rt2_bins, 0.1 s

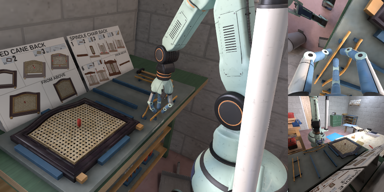R 273 -115 63, -1 0 -100, 100 -4 -1, 24, tips 0 -20 146, 17 10 147, -18 10 147. Base. Camera -36 680 586, 38 -79 -48, -87 -48 10

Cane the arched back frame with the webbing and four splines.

0 128 128 124 128 128 128 211 128 128 128 128 128 128 128 128 128 128 128 128
